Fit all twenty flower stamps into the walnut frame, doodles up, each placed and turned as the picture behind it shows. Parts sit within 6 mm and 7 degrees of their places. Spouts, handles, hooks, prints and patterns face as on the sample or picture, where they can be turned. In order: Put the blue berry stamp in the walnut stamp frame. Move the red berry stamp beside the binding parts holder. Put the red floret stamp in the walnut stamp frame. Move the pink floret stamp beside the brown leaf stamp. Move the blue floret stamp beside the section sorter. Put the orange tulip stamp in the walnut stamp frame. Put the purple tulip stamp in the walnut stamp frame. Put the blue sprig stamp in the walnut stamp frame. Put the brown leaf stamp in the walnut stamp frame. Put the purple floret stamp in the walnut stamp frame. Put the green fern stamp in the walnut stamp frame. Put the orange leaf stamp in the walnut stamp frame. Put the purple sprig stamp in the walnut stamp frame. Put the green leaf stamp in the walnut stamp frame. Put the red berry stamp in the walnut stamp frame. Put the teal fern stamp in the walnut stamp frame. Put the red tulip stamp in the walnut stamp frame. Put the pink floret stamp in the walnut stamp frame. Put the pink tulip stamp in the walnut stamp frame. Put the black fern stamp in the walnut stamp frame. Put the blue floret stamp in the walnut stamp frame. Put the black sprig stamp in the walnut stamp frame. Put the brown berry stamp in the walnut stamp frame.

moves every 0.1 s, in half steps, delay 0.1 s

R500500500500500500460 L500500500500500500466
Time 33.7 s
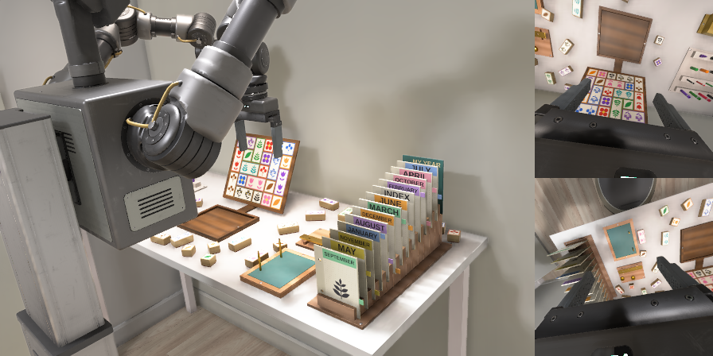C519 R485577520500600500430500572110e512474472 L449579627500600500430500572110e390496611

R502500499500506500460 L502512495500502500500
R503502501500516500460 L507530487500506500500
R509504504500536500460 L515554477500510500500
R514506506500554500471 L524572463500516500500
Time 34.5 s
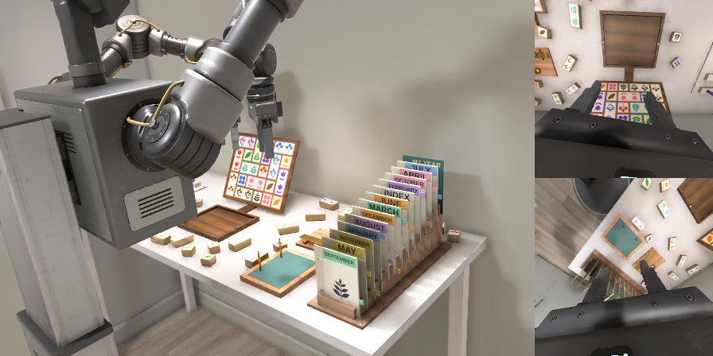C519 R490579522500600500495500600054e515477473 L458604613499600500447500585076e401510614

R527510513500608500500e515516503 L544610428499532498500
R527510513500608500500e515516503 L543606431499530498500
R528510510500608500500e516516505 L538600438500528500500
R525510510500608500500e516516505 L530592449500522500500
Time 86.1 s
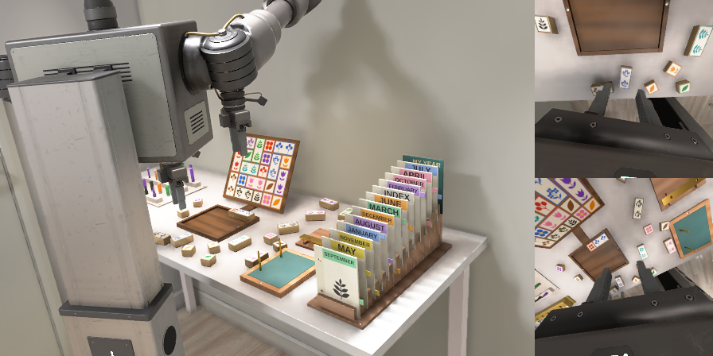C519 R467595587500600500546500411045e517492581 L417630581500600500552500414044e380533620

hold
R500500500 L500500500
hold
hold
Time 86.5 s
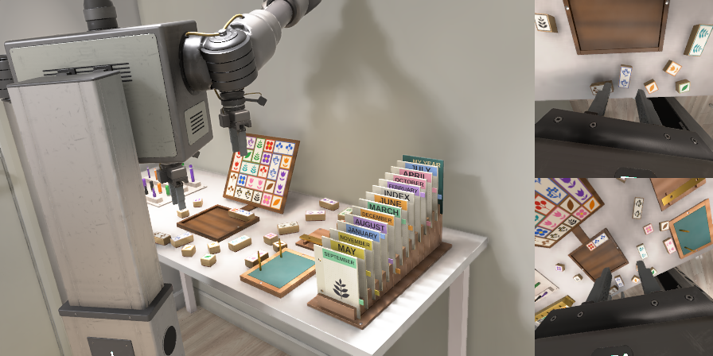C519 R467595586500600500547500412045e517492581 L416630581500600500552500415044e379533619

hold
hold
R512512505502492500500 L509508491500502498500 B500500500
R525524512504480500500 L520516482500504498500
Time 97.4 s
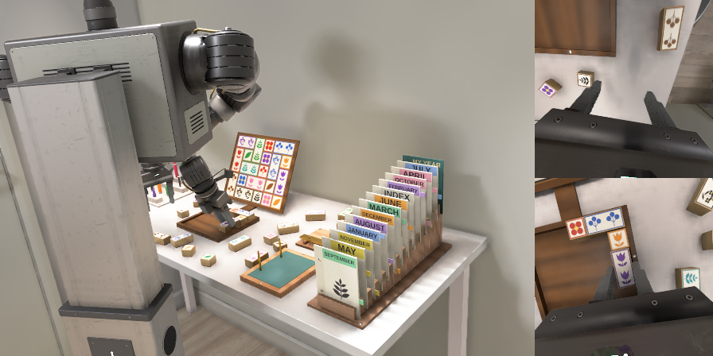C519 R451654592530592525572495431031e472550591 L392642614500600500419500441077e345535624

hold
hold
hold
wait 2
R500480500
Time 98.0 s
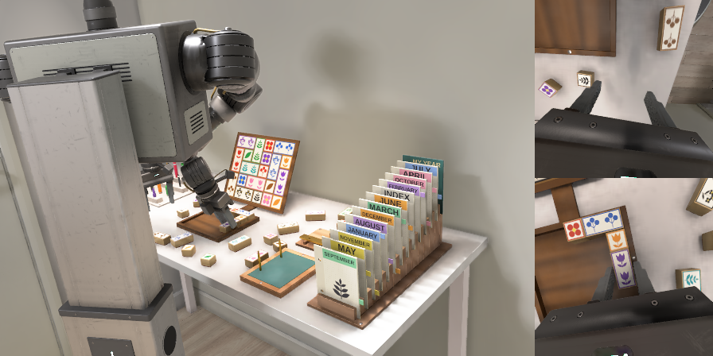C519 R451654592530592525572495431034e472550591 L392642614500600500419500441077e345535624

R500462498 L500500498
R507456493502508504500 L505502490
R516462483503520508511 L514502477
R529472473506536517500e535470507 L526504458
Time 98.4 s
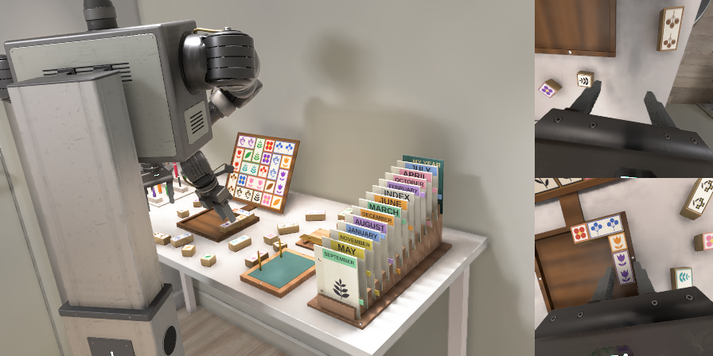C519 R451648591530592525571496430034e473546592 L393643614500600500420500441077e345536624

R542482460508552521500e547466509 L538506441
R558492443507572527500e576484499 L550508420
R565496432507586533500e610506484 L559508407
R569500428507594533500e629516474 L562508401
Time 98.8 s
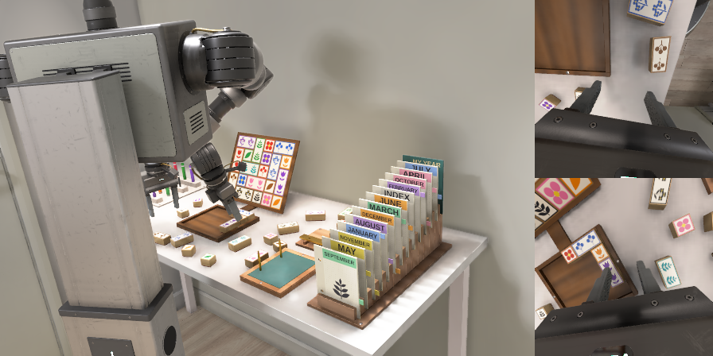C519 R459644584524595520543508410045e483541593 L399644603500600500419500441077e354539623

R571504428505596531500e641528457 L559508405
R571506428501596528500e644526444 L550510420
R569506428498596526500e645520430 L538512437
R565506432496594524500e643520413 L526510458
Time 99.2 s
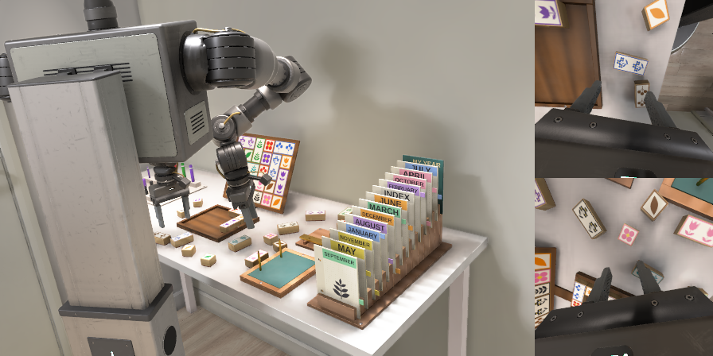C519 R473645569514598512476515404045e511546585 L411646585500600500419500441077e371546619

R562508436494590520500 L515512473
R554508443494576516500 L507512487
R542508456495560512500 L503510494
R527508470495540508500 L498508500
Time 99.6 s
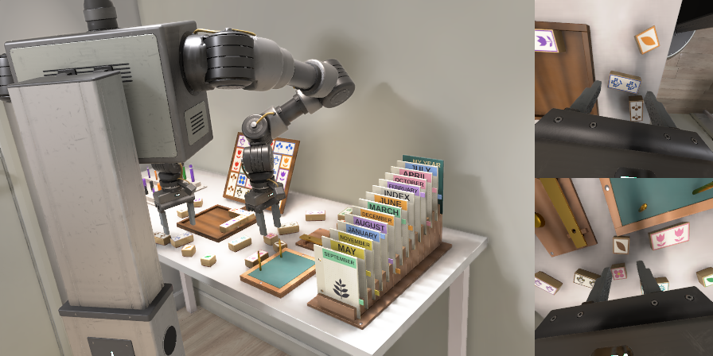C519 R486646555503600503421504439045e540549564 L415648578500600500419500441077e377550616

R516508483495526506500
R507510493
R502510496
R500506500500500500500
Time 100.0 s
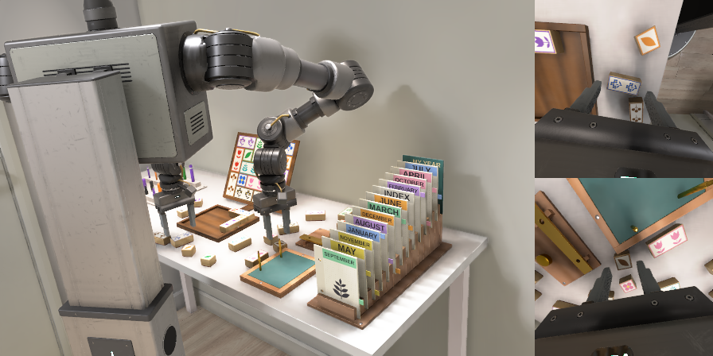C519 R489648552500600500412500453045e545550559 L415649578500600500419500441077e377550616

R500502500
hold
hold
L500512500
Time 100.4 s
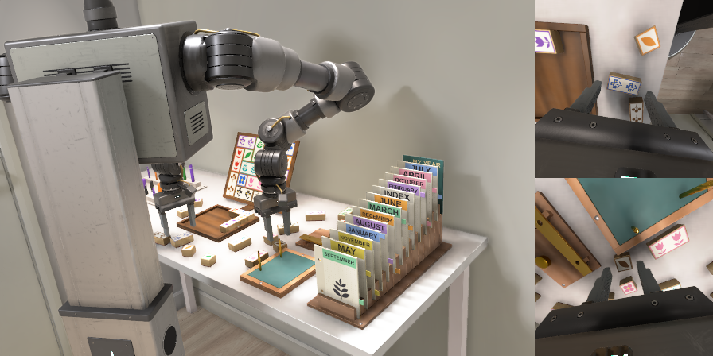C519 R490649552500600500412500453045e545550558 L415649578500600500419500441077e377550616

L500524500
L498534500
L500532500
L500522500
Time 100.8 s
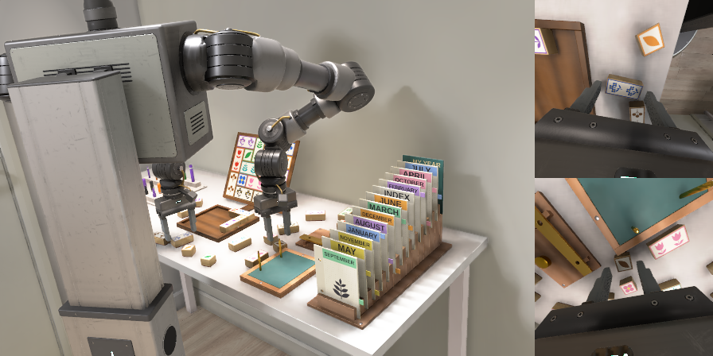C519 R490649552500600500412500453045e545550558 L415654578500600500420500441077e376553615

L500512500500500500478
hold
L500500498
hold
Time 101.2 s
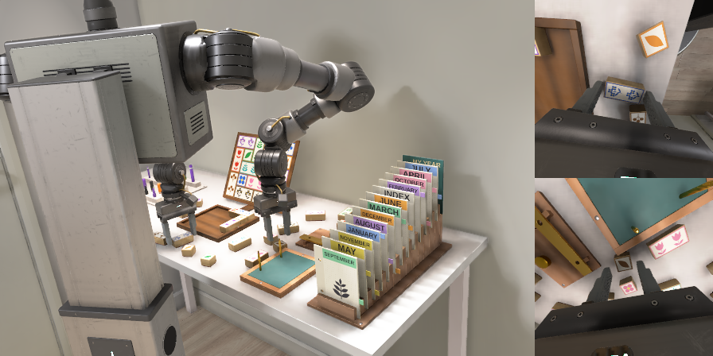C519 R490649552500600500412500453045e545550558 L415656578500600500420500441063e376555614

hold
hold
L500500500500502500492
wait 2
L500488500
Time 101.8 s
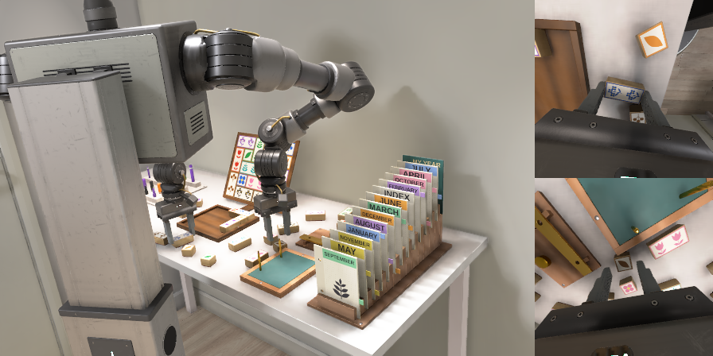C519 R490649552500600500412500453045e545550558 L415656578500600500419500441062e376555614

L502476500
R500500500 L510466505500498500500
L521462514500496500500
L538464526500494500500
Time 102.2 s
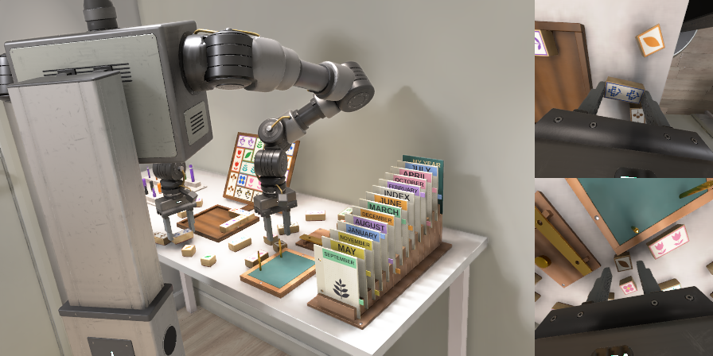C519 R490649552500600500412500453045e545550558 L416651579500600500419500441062e378551615

L553468537500490500500
L572474549500488500500
L585480558500486500500
L591486561500486498500
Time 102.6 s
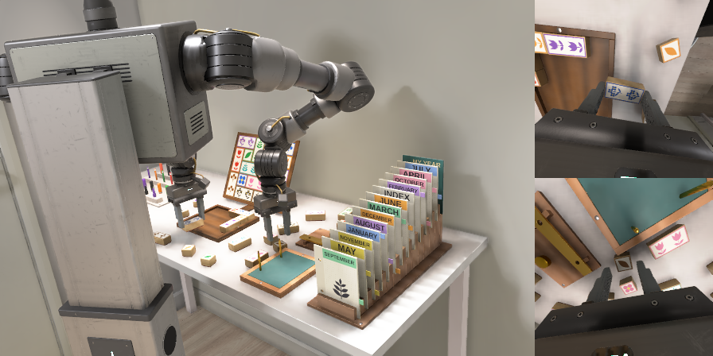C519 R490649552500600500412500453045e545550558 L427645587500600500424500435062e384545615

L587488559500486498500
L571494551502488498500
L558498540502492500500
L540504526500494500500
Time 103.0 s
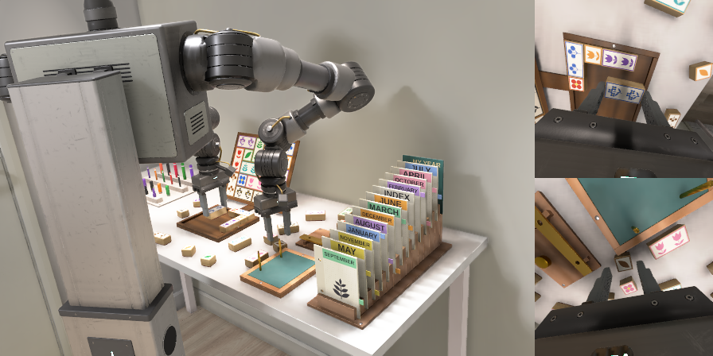C519 R490649552500600500412500453045e545550558 L442644597500600500429500429062e392544612

L525508516
L509514509
L504516504
L500512500
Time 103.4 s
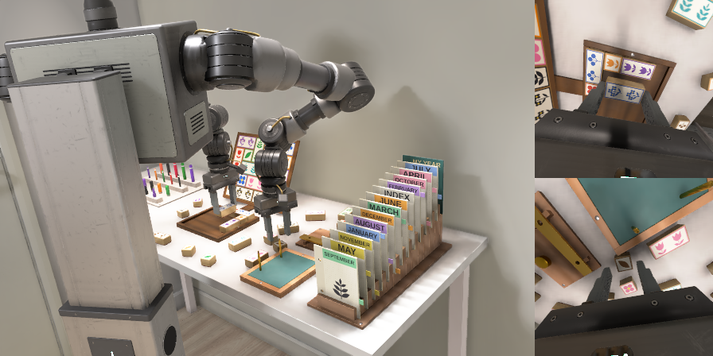C519 R490649552500600500412500453045e545550558 L448646601500600500431500427062e397545608

hold
hold
hold
R500510500 L498514500
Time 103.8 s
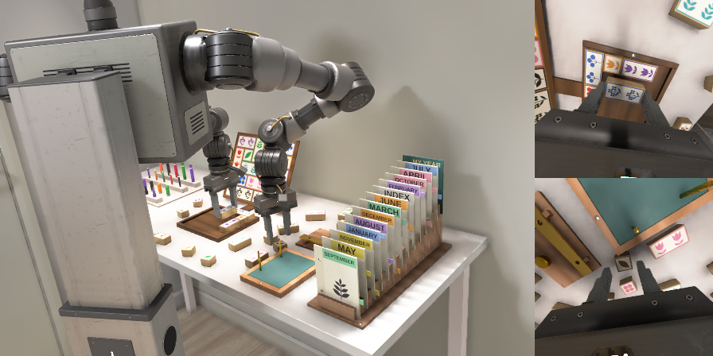C519 R490649552500600500412500453045e545550558 L448647601500600500431500427062e397546608

R500520500 L498528500
R500528500 L500534498
R500528500 L504530498
R500524500 L504524496e501526488
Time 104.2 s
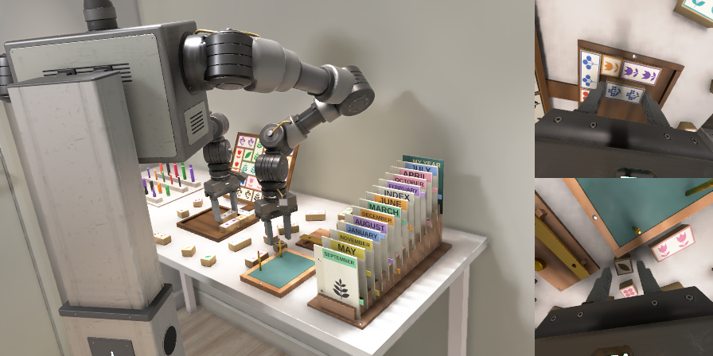C519 R490653552500600500412500453045e545553557 L448652601500600500431500427062e397549607

R500516500 L502514496502498500510e497522492
R500508500 L500506498502498500504e494514495
R498504500500498500478 L500500500500500500500
hold
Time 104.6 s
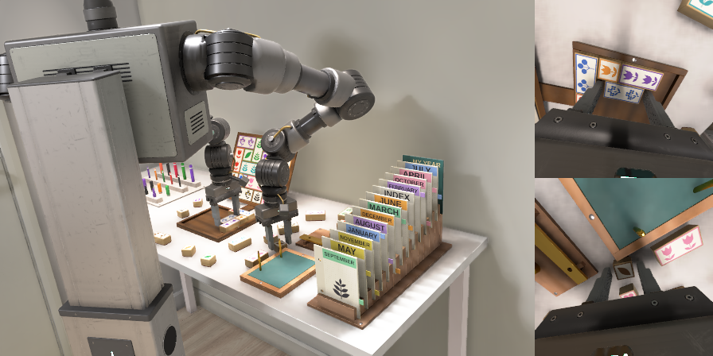C519 R490656552500600500412500452044e545555556 L448654600500600500432500427072e397553605

R500502502
hold
hold
R500500500500500500492
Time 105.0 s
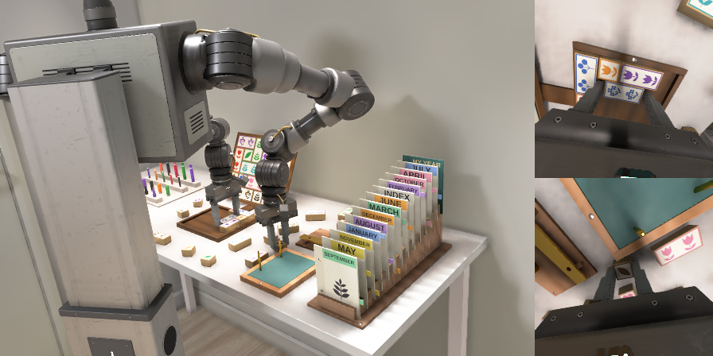C519 R490656552500600500412500452030e544555556 L449654600500600500432500427066e397553605

hold
hold
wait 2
L500492500509500491500
L500486500518500484500
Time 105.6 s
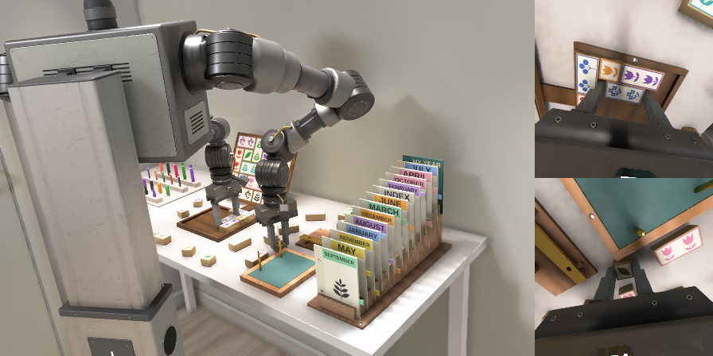C519 R490656552500600500412500452030e544555556 L449654600500600500432500427066e397553605

R500490500 L502488502513500485500
R500480500 L505496507
R500470500e499478514 L511502513
R498466502 L513500513
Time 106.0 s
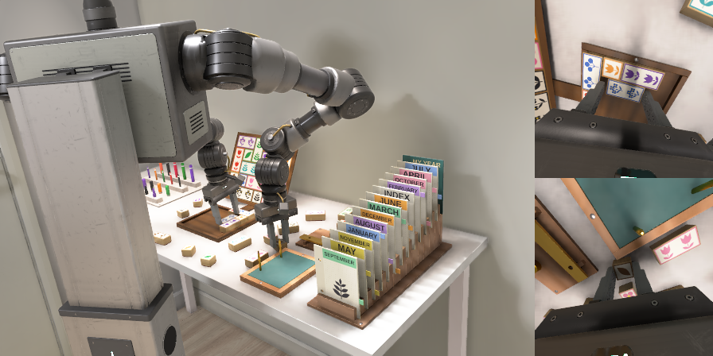C519 R490654552500600500412500452030e545554556 L449653601508599508432511428066e393552608

R489462509500498500500 L508486505
R476464520500496500500 L498472502
R454470536500492500500 L487466507500494500500
R435476552500488498500 L480470522498490500478
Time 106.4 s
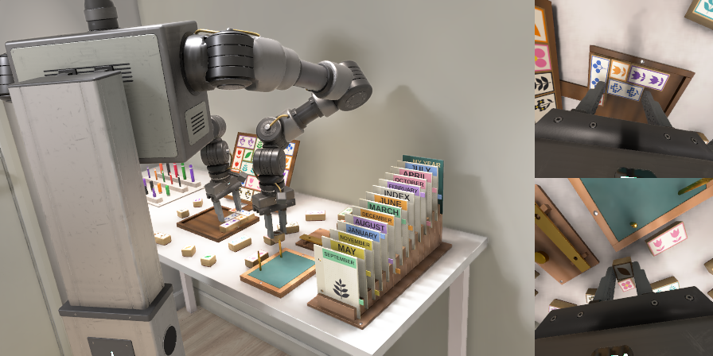C519 R487647555500600500413500450030e541548564 L450649603508599508432511427066e393549609

R413484570500484498500 L468478545496480502500
R400488583500482500500e391486584 L456486564496472502500
R391492588500480500500e384484577 L440492585494462501500
R391494588500480500500e389486564 L430496600494458501500
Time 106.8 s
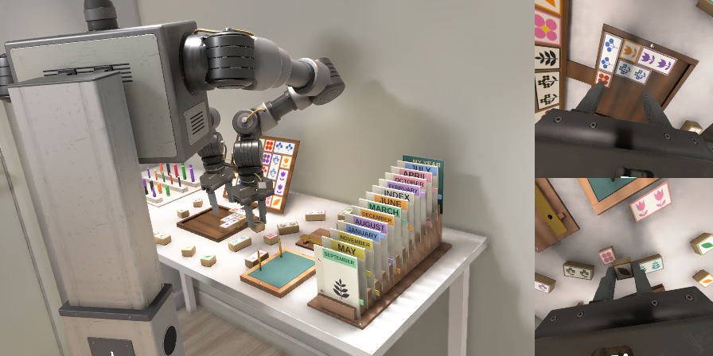C519 R472644567500600500418500442030e526547577 L445645610506600507442509419066e388547613

R394498582500480500500e393494550 L425500607494454501500
R400500579502482500500e402496539 L426502605494454503500
R415502568502486500500e415498528 L428504604494454503500
R435504554500488502500e434498518 L432504598494456503500
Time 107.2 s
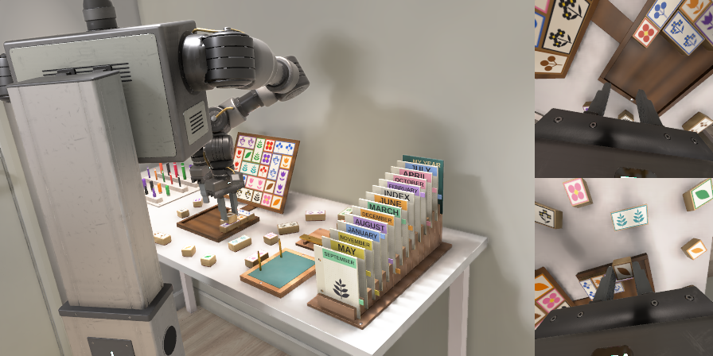C519 R451643584500600500427500432030e504545588 L430645631503600503469504405044e377546617

R456508536500492502500 L442506585496462504500
R472512521502494500500 L454508566498470504500
R487514511 L470508543500480502500
R496516504 L481508526500488500500
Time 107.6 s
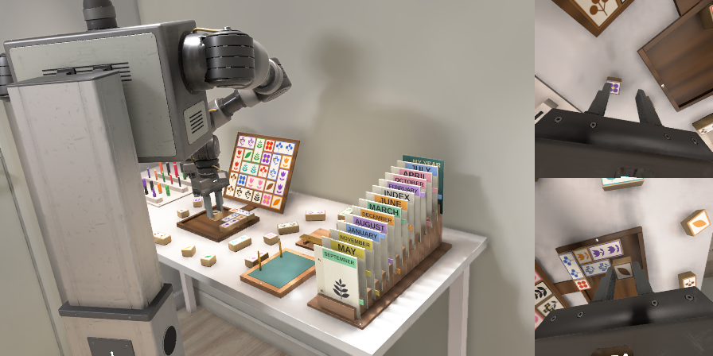C519 R440645592500600500431500427030e493545590 L418647648501600500495500400044e375547617

L491510513500494500500
L497510506
L500508500
hold
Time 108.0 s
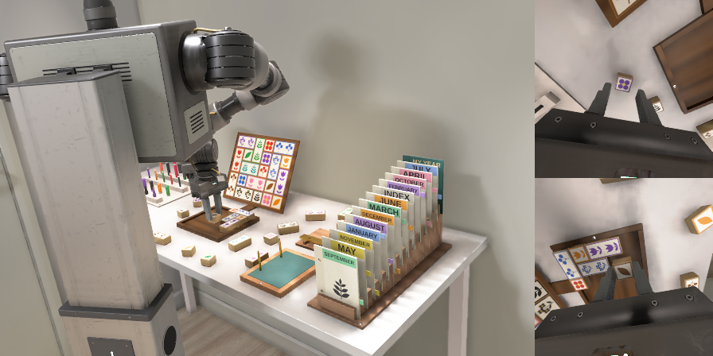C519 R440647592500600501432501427030e492547590 L416648652501600500501500400044e376549617

hold
hold
R500514500 L502508500
R500528500 L504518500
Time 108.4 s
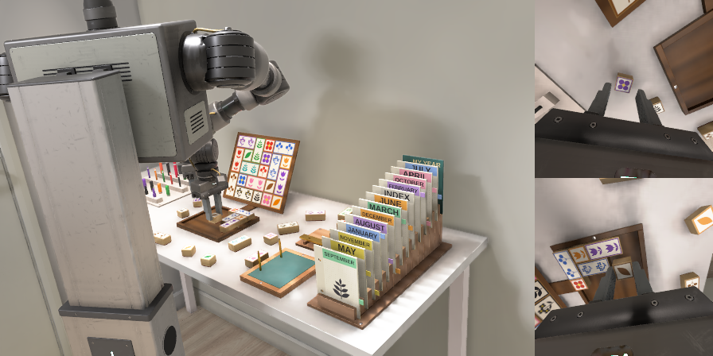C519 R440648593500600501432501427030e492547590 L416649652501600500501500400044e377549616

R502536498 L504528498
R502532498500502502500 L502530500500502502500
R502522496 L500526500
R502512498500500500510 L500516500
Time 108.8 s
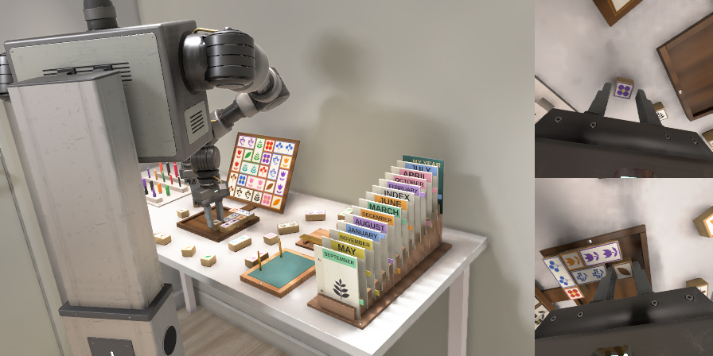C519 R440654592500600500431500428030e492552588 L417655652500600499500499400044e382554613

R500506498500500500504 L500508500
R498502498 L500504500500500498478
hold
L500500500
